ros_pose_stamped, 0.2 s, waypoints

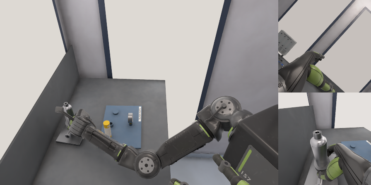R 515 -651 72, 43 -46 -78, -72 -70 1, 51, tips 15 12 124, 24 79 125, 7 78 125, -9 41 58, -21 41 52. L 353 -22 503, 17 -98 -2, -96 -16 -23, 96, tips 15 12 123, 21 -106 124, 4 -106 125, -13 -107 122, -28 -104 102. Base. Camera 527 105 851, -33 -68 -65, -90 44 0
right_pose: {position: {x: 0.5146, y: -0.6506, z: 0.0723}, orientation: {x: 0.869, y: -0.365, z: 0.304, w: 0.136}}
right_gripper: {position: 0.0509}
right_thumb: {thumb_x: 0.0152, thumb_y: 0.0125, thumb_z: 0.1244}
right_index: {index_x: 0.0239, index_y: 0.0789, index_z: 0.1252}
right_middle: {middle_x: 0.0066, middle_y: 0.0778, middle_z: 0.1250}
right_ring: {ring_x: -0.0095, ring_y: 0.0409, ring_z: 0.0576}
right_little: {little_x: -0.0213, little_y: 0.0406, little_z: 0.0522}
left_pose: {position: {x: 0.3528, y: -0.0219, z: 0.5034}, orientation: {x: 0.490, y: -0.521, z: 0.585, w: 0.383}}
left_gripper: {position: 0.0960}
left_thumb: {thumb_x: 0.0150, thumb_y: 0.0120, thumb_z: 0.1231}
left_index: {index_x: 0.0211, index_y: -0.1057, index_z: 0.1242}
left_middle: {middle_x: 0.0040, middle_y: -0.1062, middle_z: 0.1253}
left_ring: {ring_x: -0.0126, ring_y: -0.1069, ring_z: 0.1215}
left_little: {little_x: -0.0282, little_y: -0.1044, little_z: 0.1022}
base: {forward: 0.0000, left: 0.0000, turn_left: 0.000}

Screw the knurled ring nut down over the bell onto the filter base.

right_pose: {position: {x: 0.5173, y: -0.6497, z: 0.0726}, orientation: {x: 0.813, y: -0.477, z: 0.283, w: 0.176}}
right_gripper: {position: 0.0360}
right_thumb: {thumb_x: 0.0163, thumb_y: 0.0295, thumb_z: 0.1223}
right_index: {index_x: 0.0229, index_y: 0.0691, index_z: 0.1240}
right_middle: {middle_x: 0.0063, middle_y: 0.0683, middle_z: 0.1229}
right_ring: {ring_x: -0.0100, ring_y: 0.0414, ring_z: 0.0567}
right_little: {little_x: -0.0212, little_y: 0.0410, little_z: 0.0518}
left_pose: {position: {x: 0.3535, y: -0.0223, z: 0.5033}, orientation: {x: 0.490, y: -0.521, z: 0.585, w: 0.382}}
base: {forward: 0.0000, left: 0.0001, turn_left: 0.000}
